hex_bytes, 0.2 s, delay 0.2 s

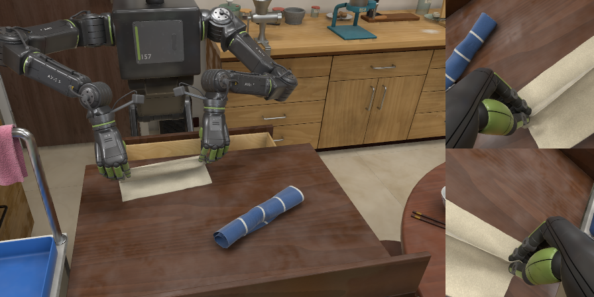R -256 651 876, 6 97 24, 32 21 -93, 0, tips 15 38 125, 22 50 125, 4 48 126, -13 47 122, -28 49 109. L -46 652 955, -20 96 18, -20 -22 96, 0, tips 14 -40 125, 22 -47 125, 4 -49 126, -12 -47 122, -28 -49 109. Base. Camera 1496, 1 54 84, 100 -1 0

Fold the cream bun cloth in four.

7F587384E842808804FFF8008008008008008008008008008008008008008008007DD78D8537C77E27F8FFF800800800800800800800800800800800800800800800800800800
